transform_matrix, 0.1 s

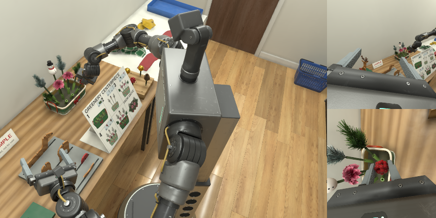R 534 -538 136, 36 -44 -82, -89 10 -44, 36. L 512 246 513, 57 -82 -7, -79 -53 -30, 110. Base. Camera 262 736 1295, -13 -68 -72, -99 5 14
right matrix: -0.276 -0.891 0.360 0.534 -0.893 0.100 -0.438 -0.538 0.354 -0.442 -0.824 0.136; gripper: 0.036
left matrix: -0.211 -0.792 0.572 0.512 -0.228 -0.530 -0.817 0.246 0.951 -0.303 -0.069 0.513; gripper: 0.110
base: 0.000 0.000 0.000

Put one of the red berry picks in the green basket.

right matrix: -0.276 -0.891 0.360 0.534 -0.894 0.100 -0.438 -0.538 0.354 -0.442 -0.824 0.136; gripper: 0.050
left matrix: -0.210 -0.792 0.572 0.513 -0.228 -0.529 -0.817 0.246 0.951 -0.303 -0.070 0.513
